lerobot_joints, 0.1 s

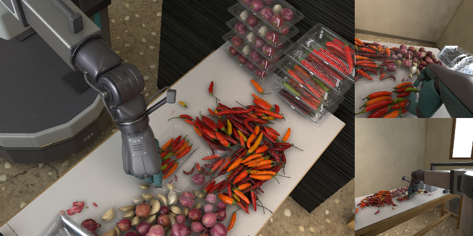R joints -87 86 144 -11 -52 48, 87 742 631, -26 13 -96, 65 76 -8, 2, tips 18 32 104, 18 63 105, 7 36 84, -8 29 72, -18 31 66. Torso joints 368. Camera 356 958 1423, -43 -30 -85, -68 73 8
{"j1.pos": -87.2, "j2.pos": 86.3, "j3.pos": 143.5, "j4.pos": -11.0, "j5.pos": -51.9, "j6.pos": 48.0, "grip.pos": 2, "thumb_x.pos": 17.8, "thumb_y.pos": 32.3, "thumb_z.pos": 104.2, "index_x.pos": 18.4, "index_y.pos": 63.1, "index_z.pos": 104.8, "middle_x.pos": 6.5, "middle_y.pos": 35.5, "middle_z.pos": 84.1, "ring_x.pos": -8.2, "ring_y.pos": 29.4, "ring_z.pos": 72.3, "little_x.pos": -18.2, "little_y.pos": 31.1, "little_z.pos": 65.6, "t1.pos": 368.4}

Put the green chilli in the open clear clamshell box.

{"j1.pos": -87.2, "j2.pos": 86.3, "j3.pos": 143.5, "j4.pos": -11.0, "j5.pos": -51.9, "j6.pos": 48.0, "grip.pos": 2, "thumb_x.pos": 17.7, "thumb_y.pos": 32.4, "thumb_z.pos": 104.2, "index_x.pos": 19.1, "index_y.pos": 62.9, "index_z.pos": 104.7, "middle_x.pos": 6.5, "middle_y.pos": 36.2, "middle_z.pos": 85.8, "ring_x.pos": -8.4, "ring_y.pos": 30.8, "ring_z.pos": 76.3, "little_x.pos": -18.2, "little_y.pos": 32.1, "little_z.pos": 67.6, "t1.pos": 368.4}
